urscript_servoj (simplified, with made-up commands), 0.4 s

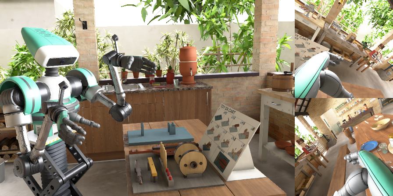R joints 16 7 9 137 -12 -75 86, 523 -328 351, 91 23 -34, 27 -96 7, 96, tips 15 -12 123, 21 106 124, 4 106 125, -13 107 122, -28 104 102. L joints 60 3 -23 123 3 -98 102, 531 32 525, 65 -71 -27, -73 -68 2, 96, tips 15 12 123, 21 -106 124, 4 -106 125, -13 -107 122, -28 -104 102. Torso joints 286. Base. Camera 1054 -951 603, -45 87 -19, 89 45 -4
right: servoj([0.2824, 0.1279, 0.1626, 2.3925, -0.2085, -1.3022, 1.4929])
right: rq_move(0)
right: set_thumb([0.015, -0.012, 0.123])
right: set_index([0.021, 0.106, 0.124])
right: set_middle([0.004, 0.106, 0.125])
right: set_ring([-0.013, 0.107, 0.122])
right: set_little([-0.028, 0.104, 0.102])
left: servoj([1.0419, 0.0554, -0.4031, 2.1397, 0.0462, -1.7071, 1.7872])
left: rq_move(0)
left: set_thumb([0.015, 0.012, 0.123])
left: set_index([0.021, -0.106, 0.124])
left: set_middle([0.004, -0.106, 0.125])
left: set_ring([-0.013, -0.107, 0.122])
left: set_little([-0.028, -0.104, 0.102])
set_torso([0.286])
set_base([0.000, 0.000, 0.0000])

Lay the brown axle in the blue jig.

right: servoj([0.2829, 0.1275, 0.1612, 2.3924, -0.2110, -1.3026, 1.4936])
left: servoj([1.0414, 0.0558, -0.4022, 2.1404, 0.0469, -1.7071, 1.7868])
set_base([0.001, 0.005, -0.1044])
